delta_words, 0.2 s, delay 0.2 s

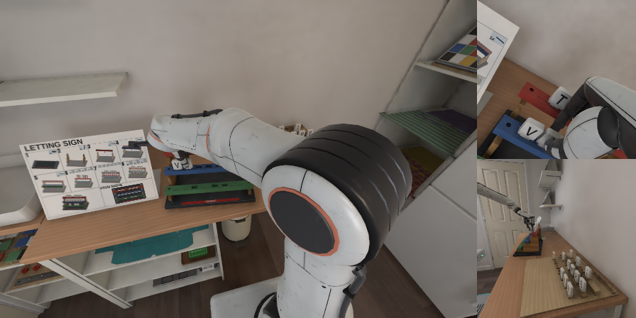R -210 505 564, -2 99 12, -4 -12 99, 0, tips 21 50 177, 23 80 179, 9 63 91, -14 60 81, -31 59 74. Base. Camera 677, 0 66 75, 100 0 0

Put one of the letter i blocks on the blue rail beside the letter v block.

R up 11 near 1 open 7t500494500i499507500m500500502r500499502l500499502 B500500500
